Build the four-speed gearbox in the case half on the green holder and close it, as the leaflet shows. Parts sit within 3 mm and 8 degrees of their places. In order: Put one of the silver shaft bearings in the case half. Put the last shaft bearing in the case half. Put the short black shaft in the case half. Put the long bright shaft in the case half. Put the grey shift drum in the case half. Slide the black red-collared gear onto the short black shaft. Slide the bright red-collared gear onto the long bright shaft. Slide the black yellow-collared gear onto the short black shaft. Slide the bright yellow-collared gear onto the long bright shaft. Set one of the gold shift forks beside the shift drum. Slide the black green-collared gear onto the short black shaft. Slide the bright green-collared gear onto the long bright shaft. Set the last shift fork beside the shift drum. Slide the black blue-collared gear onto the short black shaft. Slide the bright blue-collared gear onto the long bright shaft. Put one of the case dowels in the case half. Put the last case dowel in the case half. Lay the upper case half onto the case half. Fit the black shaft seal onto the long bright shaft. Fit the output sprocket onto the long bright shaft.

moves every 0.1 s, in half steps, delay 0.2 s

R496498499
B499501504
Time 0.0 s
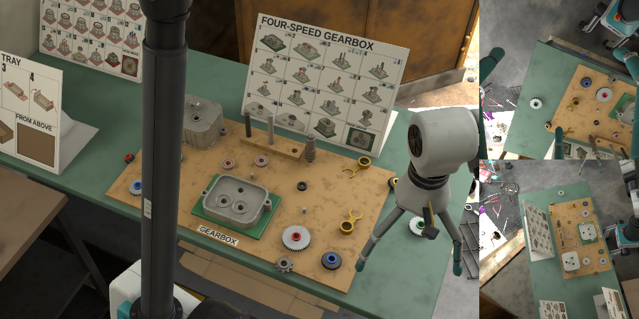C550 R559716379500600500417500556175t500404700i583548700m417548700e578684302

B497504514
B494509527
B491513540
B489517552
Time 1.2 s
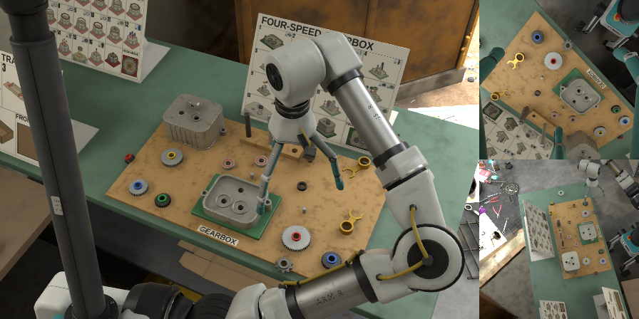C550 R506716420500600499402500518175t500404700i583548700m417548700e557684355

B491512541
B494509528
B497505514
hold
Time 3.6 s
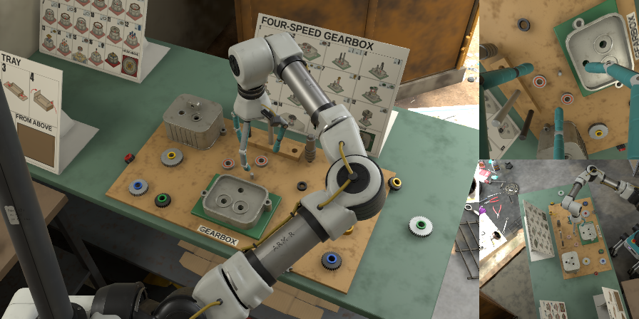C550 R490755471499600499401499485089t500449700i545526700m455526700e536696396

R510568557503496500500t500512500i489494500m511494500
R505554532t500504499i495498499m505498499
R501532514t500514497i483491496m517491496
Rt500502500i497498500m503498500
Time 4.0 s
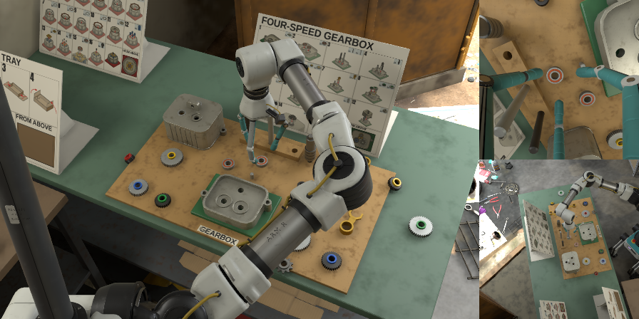C550 R493770486500600498402499480055t500467700i530517700m470517700e532700405

R497502500t500509499i490494498m510494498
R497498497501500498500t500495502i506503502m494503502
Rt500497501i504502501m496502501
hold
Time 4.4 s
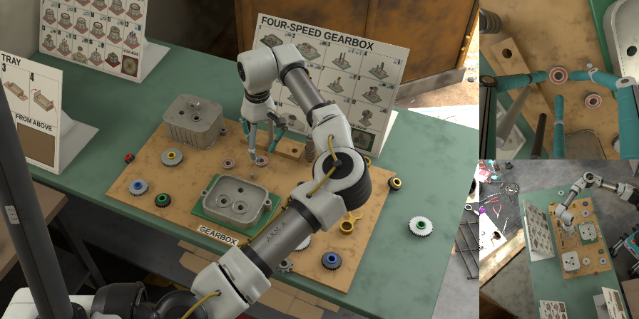C550 R493773487499600500402499480036t500475698i521512698m479512698e532702406

R500502497
R500512497
R500524497
R500534497e499512507
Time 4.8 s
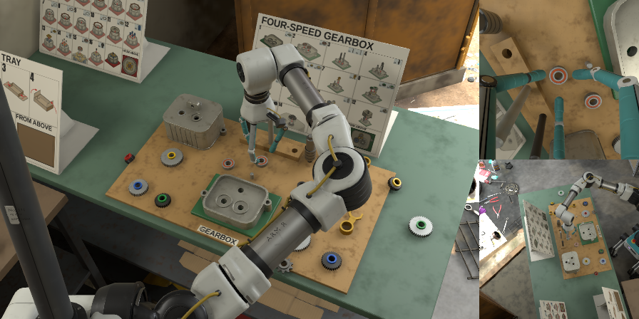C550 R493773487500600500402500480047t500470700i526515699m474515699e532702406

R498538499e499514507
R498536499e499514507
R498528499
hold
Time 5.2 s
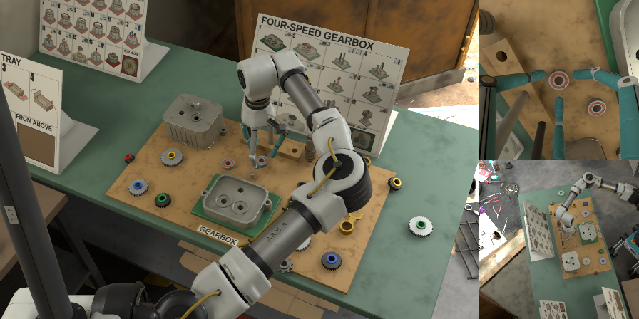C550 R493779487500600500402500480047t500470700i526515699m474515699e532703406

hold
hold
hold
hold
R497496497
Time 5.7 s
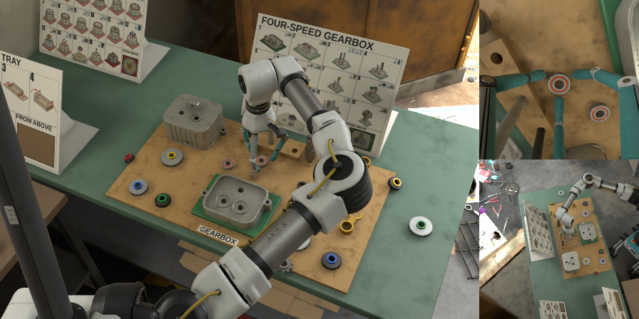C550 R493782487500600500402500480047t500470700i526515699m474515699e532704406

R495494496
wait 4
Rt500506500i496498500m504498500
hold
Rt500506500i496498500m504498500
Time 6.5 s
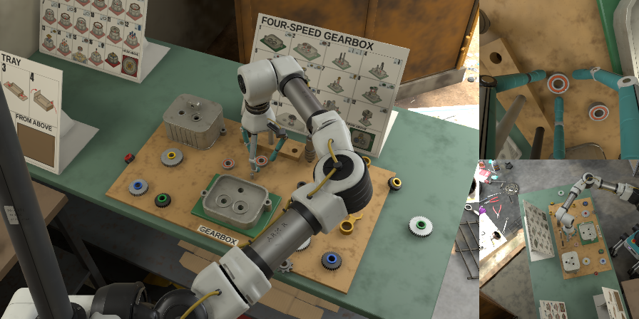C550 R493782487500600500402500480047t500470700i526515699m474515699e532704406

Rt500506500i496498500m504498500
Rt500506500i496498500m504498500
Rt500506500i496498500m504498500
Rt500502500i500499500m500499500
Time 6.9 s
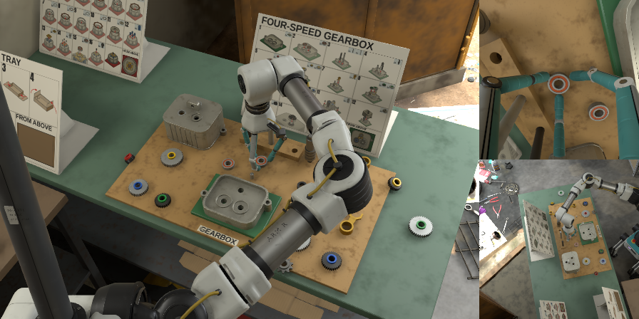C550 R493782487500600500402500480035t500478700i521512699m479512699e532704406

R498498499t500506498i494496498m506496498
Rt500510496i488492496m512492496
Rt500513495i484490494m517490494
R498488496
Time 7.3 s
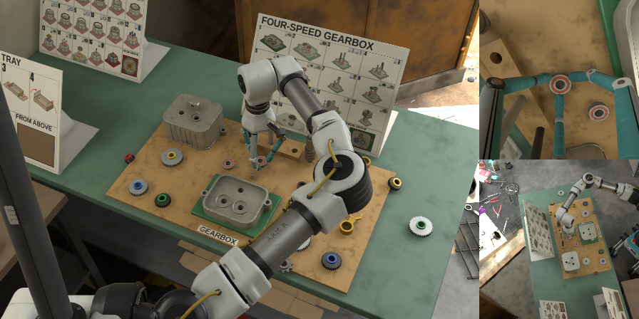C550 R493782487500600500402500480031t500480700i520512700m480512700e532704406

R498472496
R493448484500498500500i484491495m515490495
R485428464500494500500
R477426440500478500500
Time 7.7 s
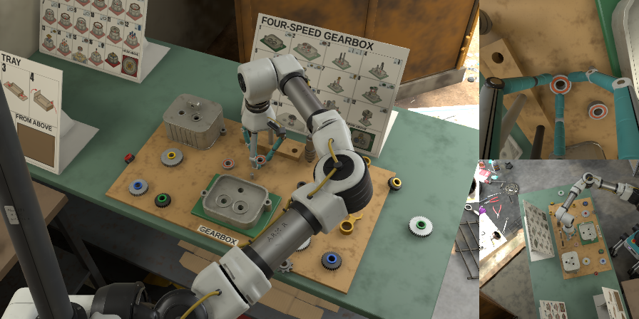C550 R493780487500600500402500480029t500482699i519511699m481512699e532704406

R472438417500454500500
R468458404500434500500e534498450
R467476398498422499500e532504449
R463488397500416500500e529510452
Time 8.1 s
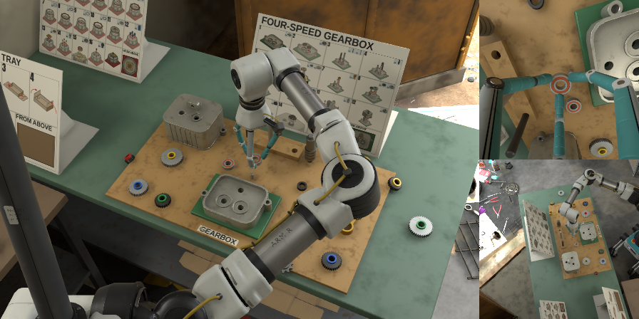C550 R490769477500600500406500465029t500482699i519512699m481512699e535701401

R463496397497414500500e530516455
R463498397497420500500e530518455
R465498398497434500500
R470506413499452502500
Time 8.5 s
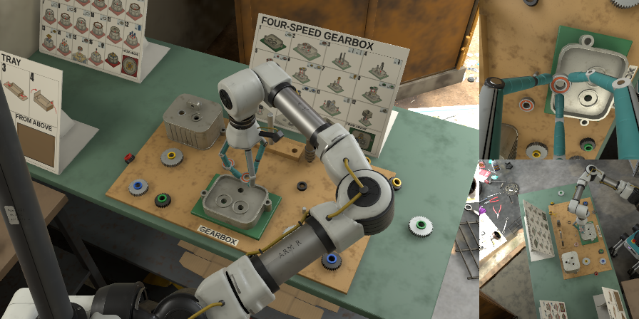C550 R484768460500600500433500426029t500482699i519512699m481512699e541702392

R480520439
R487524466
hold
hold
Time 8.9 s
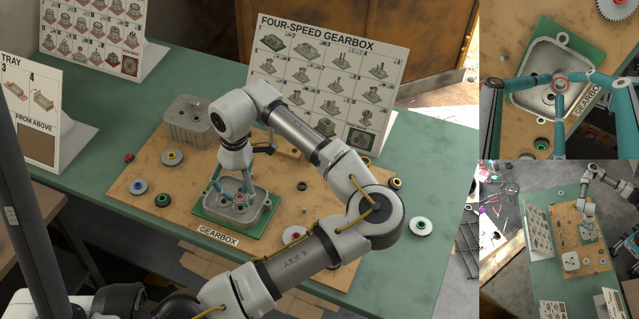C550 R480769448500600500454500411029t500482699i519512699m481512699e544705386

hold
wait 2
R500500500t500510497m516490494
R503504503
R503508503
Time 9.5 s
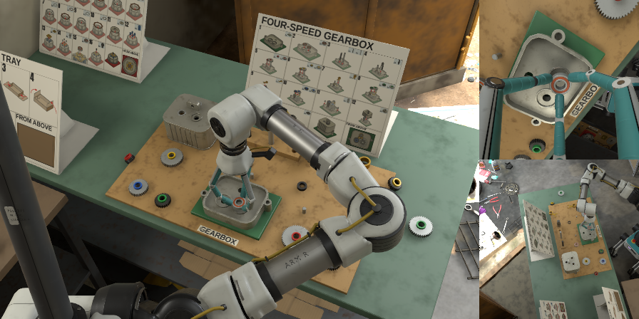C550 R479771446499600500455499411029t500482699i519512699m481512699e545706386

R500512500
R498512499
R497512497
hold
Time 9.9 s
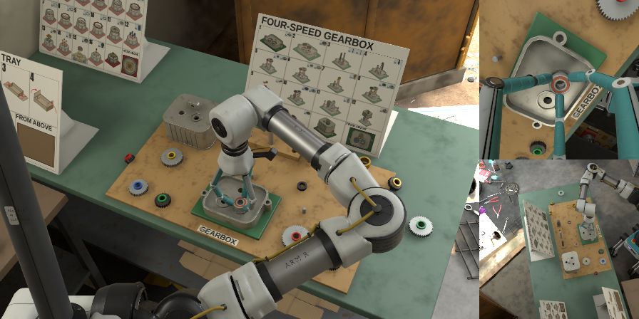C550 R480772446499600499455499411029t500482699i519511699m481512699e545706386

hold
R498500499
hold
hold
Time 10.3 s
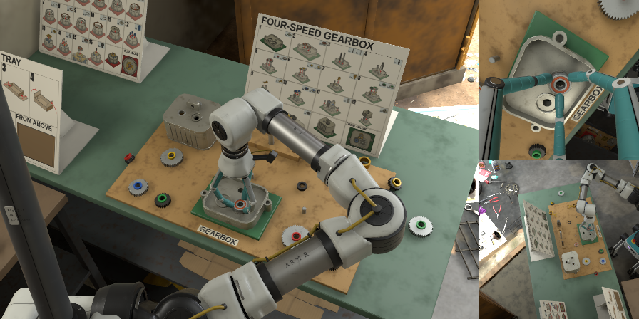C550 R480775446499600499455499411029t500482699i519511699m481512699e545707386

Ri483492494m516491494
R498496499t500505499i492496498m508495498
Rt500499500i500500501m500500501
R498494499i501500500m499500500
Rt500498500i501500500m499501500
R498486499t500498500i502501499m499501499
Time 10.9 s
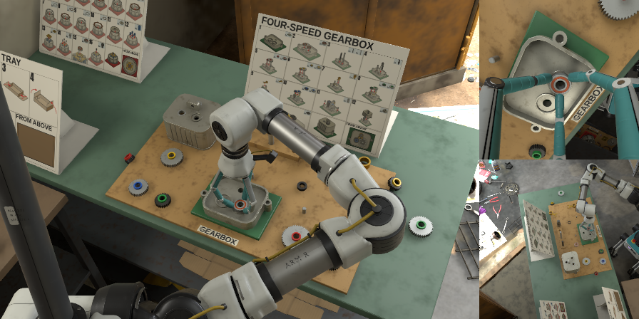C550 R480775446499600499455499411030t500481699i519512700m480512699e545707386

R496474502t500497500m498501500
R492464519t500492500i506503500m494503500
R485460547t500492500i505502500m495502500e475472536
R478468577e462466559
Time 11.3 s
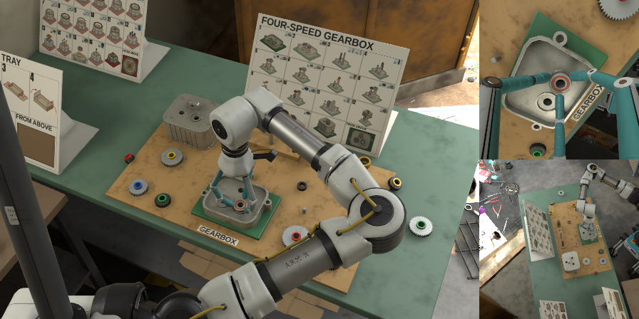C550 R480773447499600500455499411035t500478699i521513699m479513699e545706386

R472480604
R470492618
R468498624
R468504621
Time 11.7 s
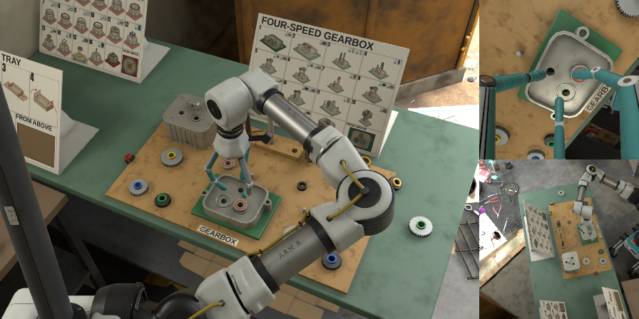C550 R477768457499600499455499411047t500470699i526515699m474515699e539701394

R470512612e436494577
R476524589
R484534557
R491532529
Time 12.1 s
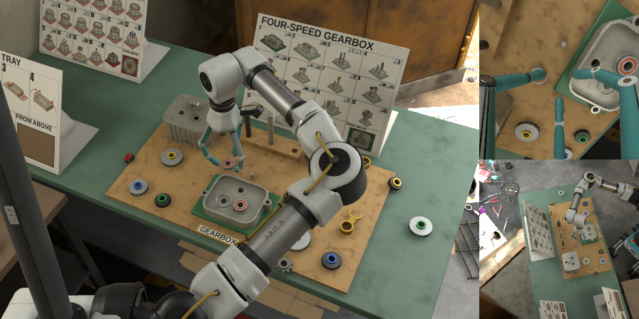C550 R472769478499600498455498411047t500470699i526515699m474515699e528699409

hold
hold
hold
R497500497501500498500
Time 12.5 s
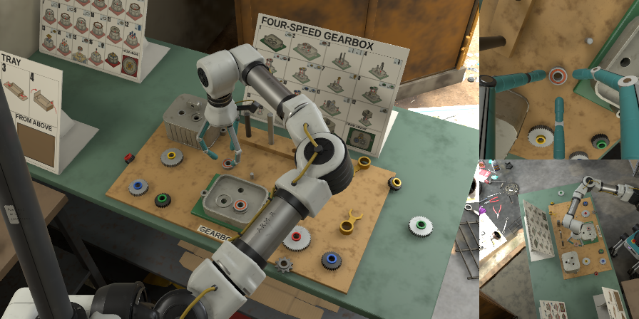C550 R470774486499600499455499411047t500470699i526515699m474515699e524700414

hold
R497498497
R498500496
R500512497
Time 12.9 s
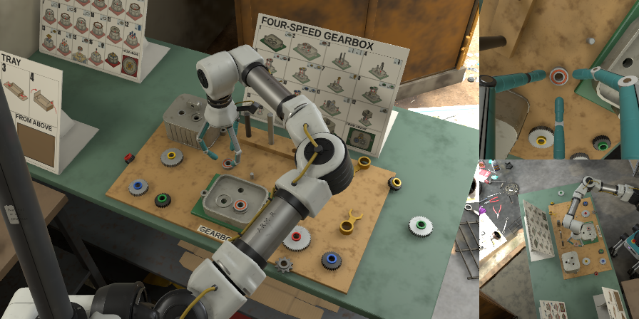C550 R470775486500600500455500411047t500470699i526515699m474515699e524700414

R500526497
R498538499
R498540499
R497528497
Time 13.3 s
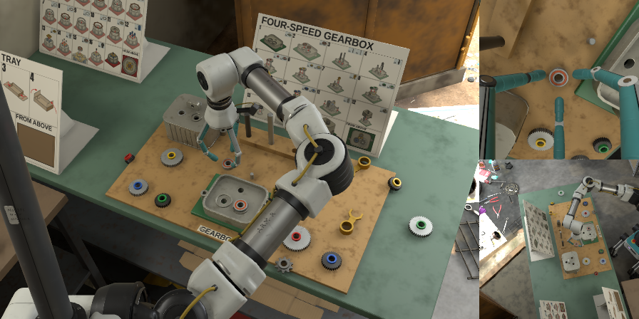C550 R471777486500600500455500411047t500470699i526515699m474515699e524701414

hold
hold
hold
R498498499
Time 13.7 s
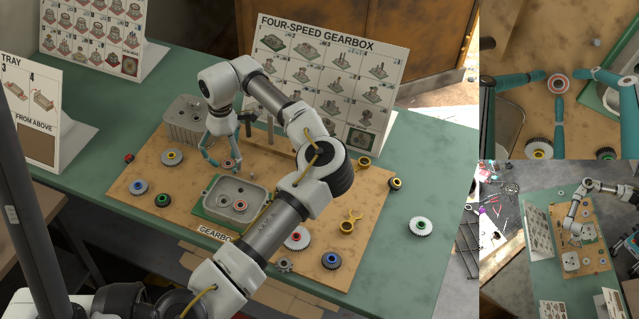C550 R470782485500600500455500411047t500470699i526515699m474515699e525703415

hold
Rt500504500i496498500m504497500
R497498500
Rt500504500
Rt500504500i496498500m504498500
R498496499t500504500m504498500
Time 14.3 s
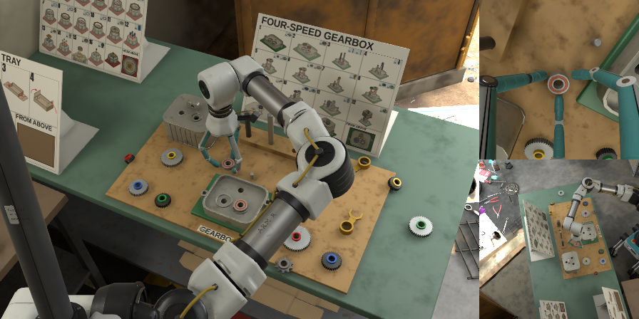C550 R470782485500600500455500411043t500472699i525514699m476514699e525703415

Rt500504500i496498500m504498500
Rt500504500i496498500m504498500
Rt500499500i501500500m499500500
Rt500504499i495497498m506497498
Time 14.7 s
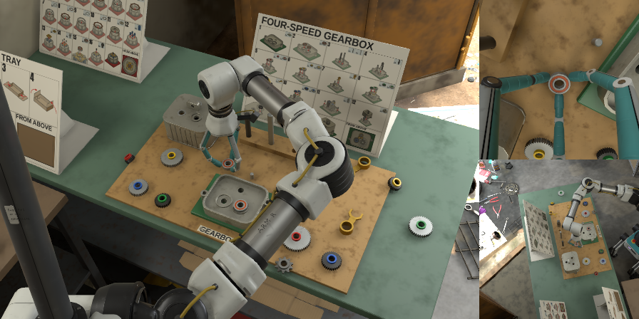C550 R470782486500600500455500411032t500478699i520512699m481511699e525703415

Rt500509497i489493496m512493496
Rt500513496i484491495m516491495
hold
R498488499t500511497
R498474496m514491495
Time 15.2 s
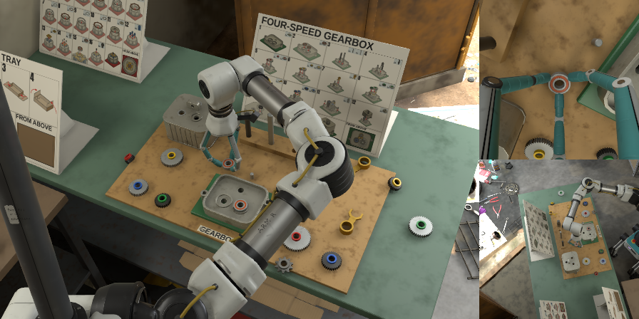C550 R470782486500600500455500411029t500479699i519511699m482511699e525703415

R497452487
R496430471
R495422444
R495430415e534474450
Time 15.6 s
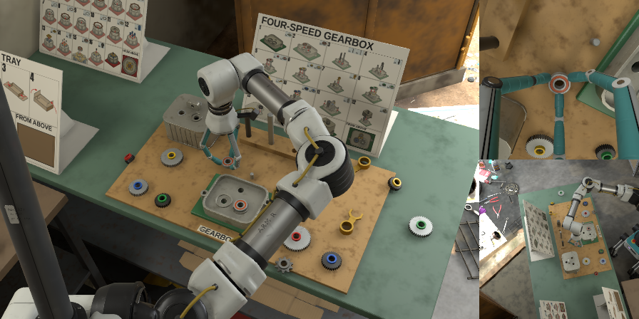C550 R470780486500600500455500411029t500480699i519511699m482511699e525702414

R494448391
R492468377
R491488379
R492504387
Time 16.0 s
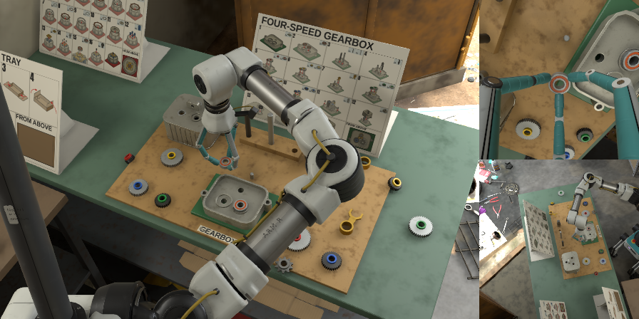C550 R470769476500600500455500411029t500480699i518511699m482511699e530698407

R493518408
R494528438
R495528468
R497520487
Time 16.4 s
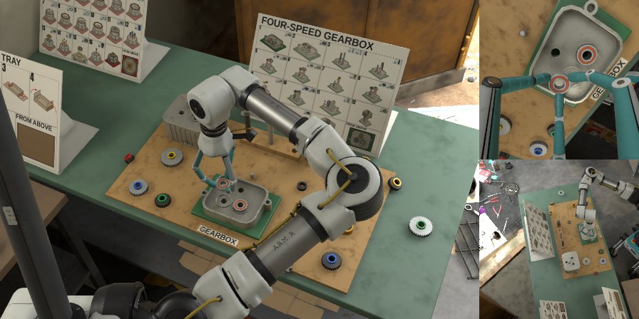C550 R469767457500600501455501411029t500480699i518511699m482511699e537700397

hold
hold
hold
hold
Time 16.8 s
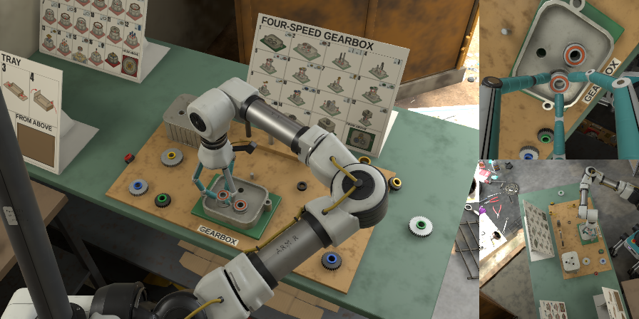C550 R469772451500600500455500411029t500480699i518511699m482511699e538702396

R497502497
R498508496
R498512496
R500512497
R498508499e503500497
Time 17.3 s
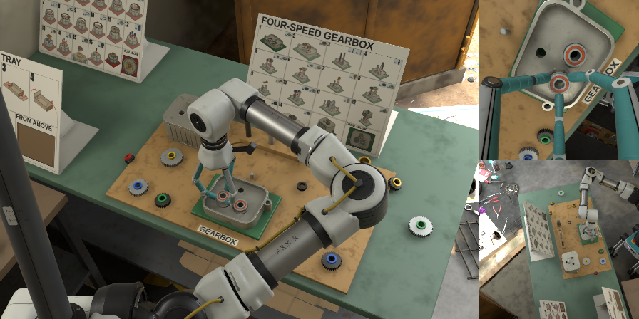C550 R469773451500600500455500411029t500480699i518511699m482511699e538702396

hold
hold
hold
hold
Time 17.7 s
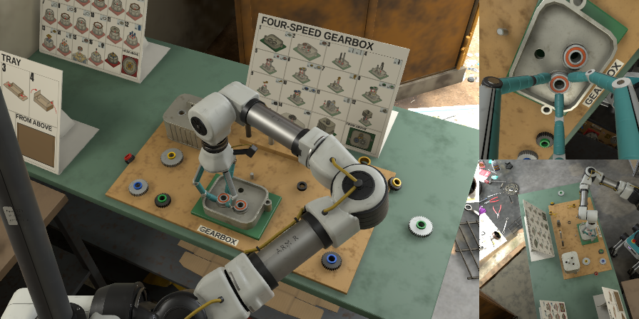C550 R469775451500600500455500411029t500480699i518511699m482511699e539702396

Rt500508498i489494496m511493496
R498496499t500503499i496498499m504498499
Rt500499500i501500500m499500500
R498492499t500499500i501501500m499501500
R497480500t500498500i501501500m498501500
R499466507t500498500i502501500m498501500
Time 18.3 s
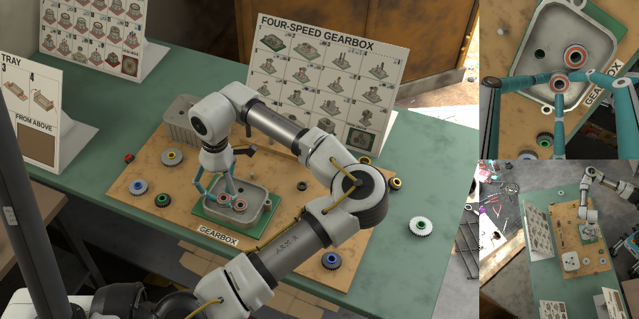C550 R469775451500600500455500411031t500479699i519511699m481511699e539702396

R507452529t500497500i502501500m498501500
R515442557t500497500i502501500m497501500
R522444586i502501500m498501500
R527450605m498501500e467480540
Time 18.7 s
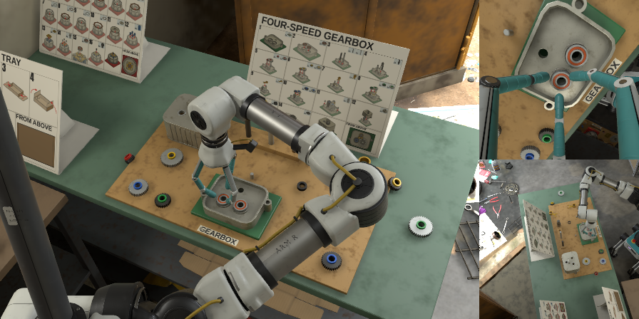C550 R469771453500600500455500411036t500476699i522513699m479512699e538700396

R530458615t500499501
R531460619
R531460619
R533460620
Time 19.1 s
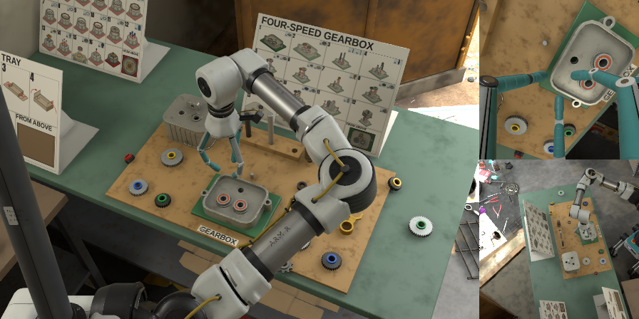C550 R474762469500600499455499411041t500474699i523514699m476514699e532697403

R533462620
R531464619
R529468607
R525474593
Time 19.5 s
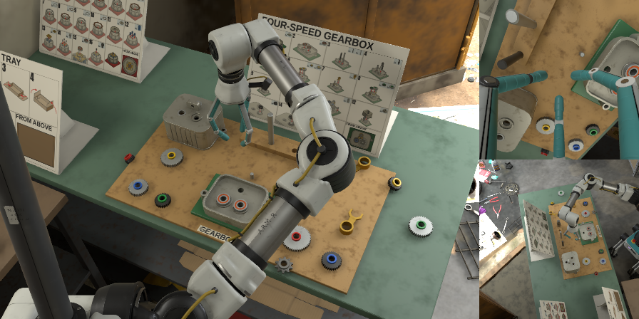C550 R479756490499600499455499411041t500473700i523514699m476514699e523695413

R516490565
R509508539e467506527
R503512518
hold
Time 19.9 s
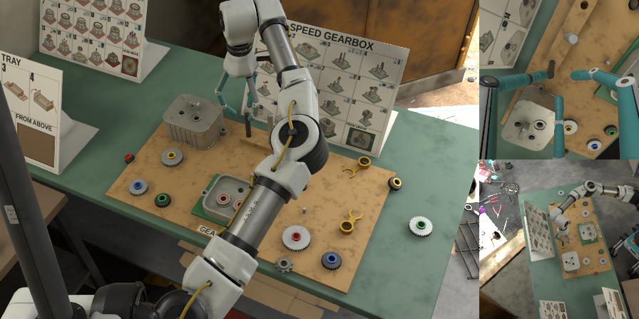C550 R484752505499600499455499411041t500473700i523514699m476514699e512695422

hold
hold
hold
hold
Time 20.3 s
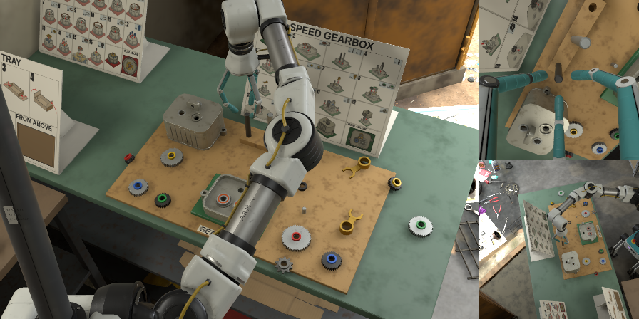C550 R485754509500600499455499411041t500473700i523514699m476514699e510695423

R500516497
R500536497
R500564497
R500580497
R498578499
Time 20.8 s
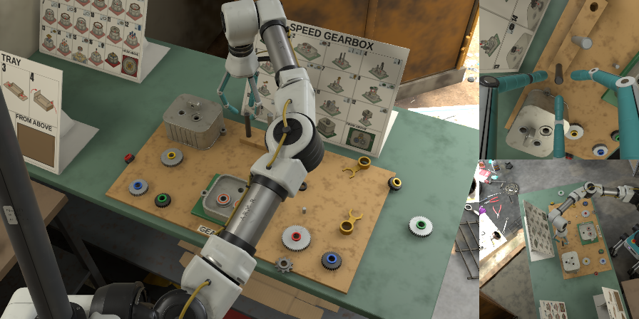C550 R485757509500600500455500411041t500473700i523514699m476514699e511696423

R498566496
R497540497
hold
hold
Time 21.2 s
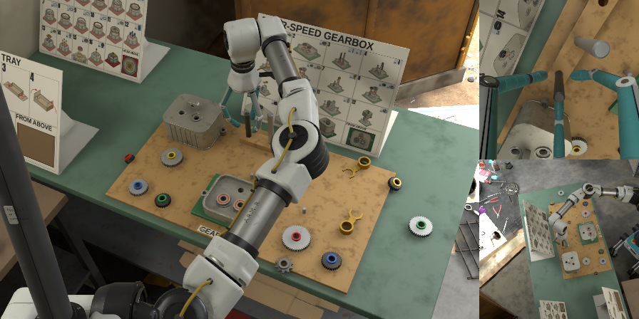C550 R485769509500600500455500411041t500473700i523514699m476514699e513701424

hold
hold
R500498497t500505500i496498500m504498500
hold
R497500497t500505500i496498500m504498500
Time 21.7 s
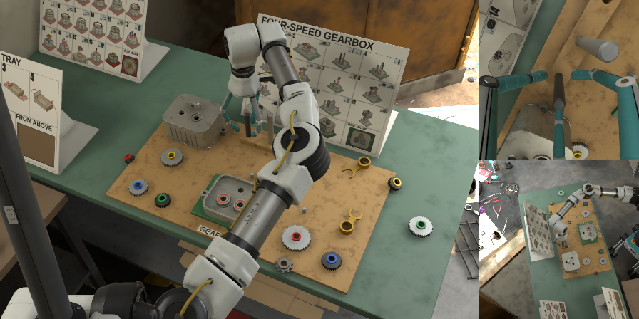C550 R485772509500600500455500411041t500473700i523514699m476514699e514703424

R497498497t500505500i496498500m504498500
R497498497t500505500i497498500m504498500
Rt500505500i497497500m504498500
Rt500505500i497498500m504497500
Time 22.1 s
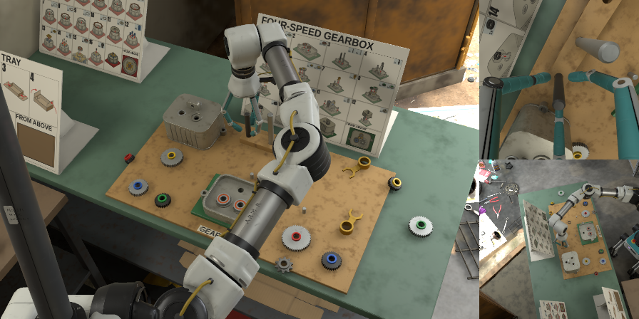C550 R485772509500600500455500411030t500479700i519511699m481511699e514703424

Rt500505500i497498500m504497500
Rt500505500i496498500m504498500
Rt500505500m504498500
Rt500506500i496498500m504498500
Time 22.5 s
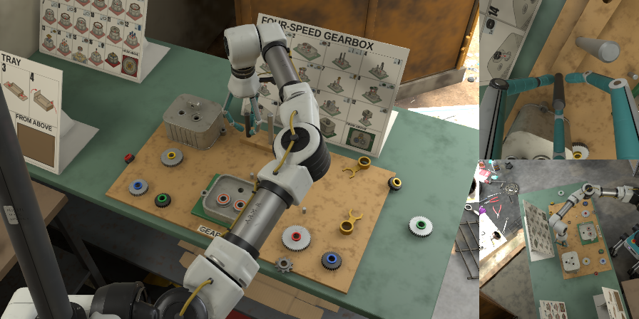C550 R485772509500600500455500411018t500486700i515508699m486508699e514703424

Rt500500499i496498500m500499500
Rt500500499i501500500
Rt500509497i492495497m510494496
Rt500516495i486492494m518491493
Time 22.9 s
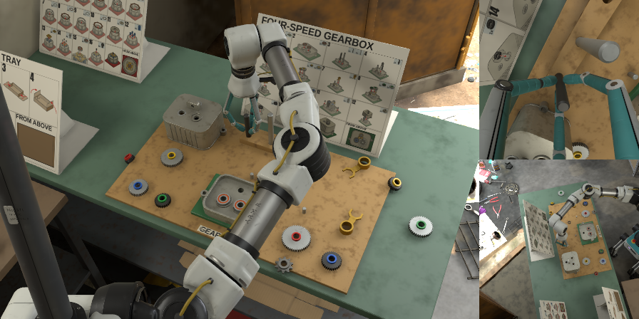C550 R485772509500600500455500411012t500490700i512507700m488507700e514703424

Rt500516494i484491493m518490492
R498488499t500514495i484490493
R497472497m517489493
R497446497t500513496
